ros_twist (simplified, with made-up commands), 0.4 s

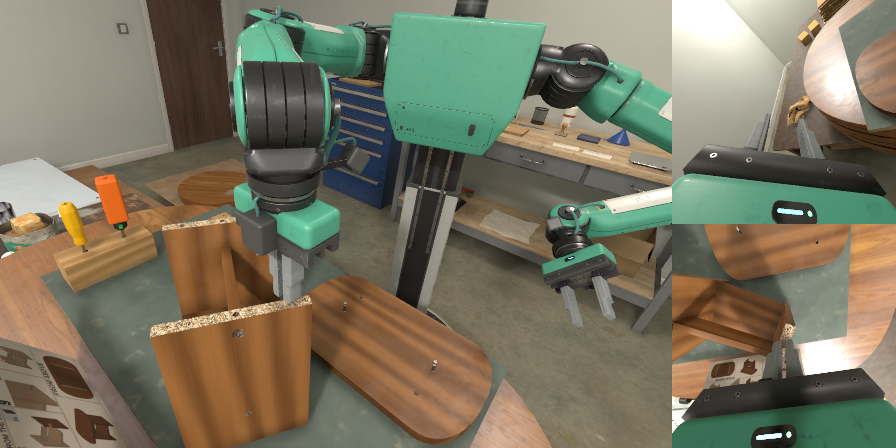R 782 -79 488, -1 0 -100, 31 95 0, 6. L 482 343 351, 94 17 -29, -13 -61 -78, 40. Base. Camera 1054 76 772, -80 -29 -53, -38 92 6

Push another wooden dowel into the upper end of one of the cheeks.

right_twist: {linear: {x: 0.000, y: -0.001, z: -0.002}, angular: {x: 0.00, y: 0.00, z: 0.00}}
right_gripper: {position: 0.021}
left_twist: {linear: {x: 0.001, y: 0.000, z: -0.001}, angular: {x: 0.00, y: 0.00, z: 0.00}}
left_gripper: {position: 0.040}
cmd_vel: {linear: {x: 0.000, y: 0.000}, angular: {z: 0.000}}
